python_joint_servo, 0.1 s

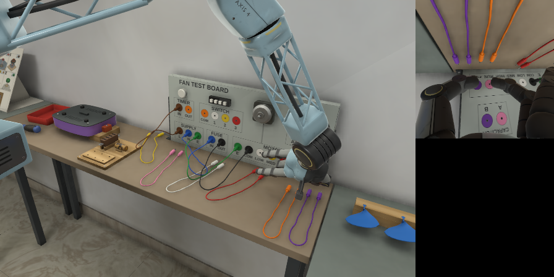R joints 55 66 -2 81 -100 -38 -28, 670 -609 73, 67 6 -74, 4 99 12, 23, tips 0 -24 158, 30 124 158, 0 22 160, -30 125 157. Torso joints 644. Camera -171 -590 601, 84 29 -45, 34 -94 2
arm.servo_j([0.953, 1.158, -0.031, 1.420, -1.750, -0.662, -0.497])
arm.gripper.move(0.023)
arm.move_thumb(0.000, -0.024, 0.158)
arm.move_index(0.030, 0.124, 0.158)
arm.move_middle(0.000, 0.022, 0.160)
arm.move_ring(-0.030, 0.125, 0.157)
torso.move(0.644)

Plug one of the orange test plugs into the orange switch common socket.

arm.servo_j([0.964, 1.167, -0.013, 1.436, -1.703, -0.629, -0.544])
arm.move_index(0.030, 0.125, 0.157)
arm.move_middle(0.000, 0.021, 0.160)
arm.move_ring(-0.030, 0.124, 0.157)
